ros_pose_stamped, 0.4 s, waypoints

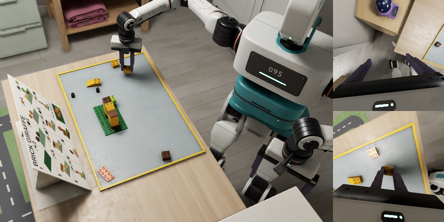R 185 -622 51, 1 0 -100, -52 85 -1, 31. L 475 180 284, 0 0 -100, 0 -100 0, 128. Base. Camera 1082 162 1193, -54 -33 -77, -58 81 6
right_pose: {position: {x: 0.1850, y: -0.6218, z: 0.0508}, orientation: {x: -0.271, y: 0.963, z: -0.003, w: 0.003}}
right_gripper: {position: 0.0306}
left_pose: {position: {x: 0.4746, y: 0.1803, z: 0.2845}, orientation: {x: 1.000, y: 0.001, z: 0.000, w: 0.000}}
left_gripper: {position: 0.1280}
base: {forward: 0.0000, left: 0.0000, turn_left: 0.000}

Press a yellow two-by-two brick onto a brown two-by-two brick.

right_pose: {position: {x: 0.3110, y: -0.5719, z: 0.1112}, orientation: {x: -0.402, y: 0.916, z: -0.003, w: 0.000}}
right_gripper: {position: 0.0197}
left_pose: {position: {x: 0.4747, y: 0.1801, z: 0.2845}, orientation: {x: 1.000, y: 0.001, z: 0.000, w: 0.000}}
